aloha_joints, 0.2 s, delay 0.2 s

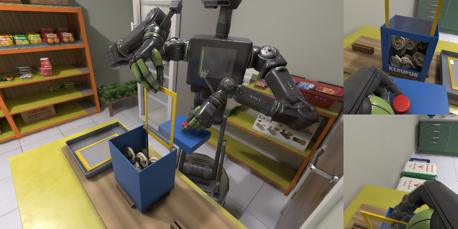R joints 86 41 -56 108 -127 88 -80, 571 -132 1189, 35 52 -78, 85 -52 3, 0, tips 15 38 124, 24 51 125, 7 51 125, -10 43 56, -22 42 51. L joints 59 27 -76 127 24 -75 111, 405 -71 970, 3 -64 -77, -100 -6 1, 9, tips 16 -31 123, 16 -65 125, 7 -45 63, -10 -43 56, -22 -42 51. Torso joints 429. Base. Camera 972 16 1360, -83 -21 -51, -28 96 5
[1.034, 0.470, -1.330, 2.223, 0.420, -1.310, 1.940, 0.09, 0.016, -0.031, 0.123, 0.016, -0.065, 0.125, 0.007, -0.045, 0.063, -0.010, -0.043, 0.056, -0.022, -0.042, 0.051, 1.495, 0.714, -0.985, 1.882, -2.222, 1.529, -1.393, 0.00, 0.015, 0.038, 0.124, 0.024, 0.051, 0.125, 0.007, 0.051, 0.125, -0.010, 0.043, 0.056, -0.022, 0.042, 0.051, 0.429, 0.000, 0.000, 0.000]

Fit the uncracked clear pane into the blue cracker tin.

[1.034, 0.470, -1.330, 2.224, 0.420, -1.311, 1.940, 0.00, 0.018, -0.046, 0.119, 0.018, -0.051, 0.121, 0.007, -0.045, 0.063, -0.010, -0.043, 0.056, -0.022, -0.042, 0.051, 1.367, 0.763, -1.032, 1.957, -2.329, 1.432, -1.335, 0.00, 0.017, 0.055, 0.117, 0.022, 0.043, 0.121, 0.005, 0.042, 0.120, -0.010, 0.043, 0.056, -0.021, 0.041, 0.051, 0.429, 0.000, 0.000, 0.000]
